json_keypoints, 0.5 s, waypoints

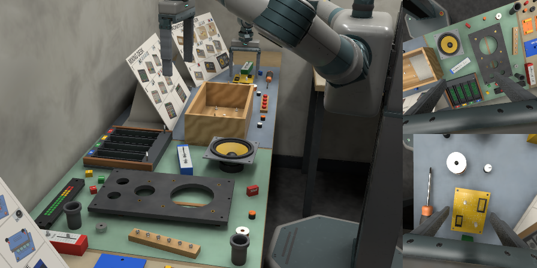R 547 -465 812, 0 0 -100, 99 17 0, 110. L 483 468 1120, 0 0 -100, 0 100 0, 128. Base. Camera 29 1524 1451, 31 -85 -42, -94 -35 1
{"right": {"points": [547.1, -465.6, 932.3, 482.9, -476.5, 812.4, 611.0, -454.2, 812.2]}, "left": {"points": [482.9, 468.6, 1240.4, 482.6, 542.4, 1120.3, 482.7, 394.4, 1120.5]}, "base": [0.0, 0.0, 0.000]}

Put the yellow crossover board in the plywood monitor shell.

{"right": {"points": [546.0, -465.2, 921.4, 502.1, -472.9, 801.3, 590.7, -457.5, 801.6]}, "left": {"points": [482.4, 468.6, 1240.5, 482.3, 542.5, 1120.4, 482.3, 394.5, 1120.6]}}
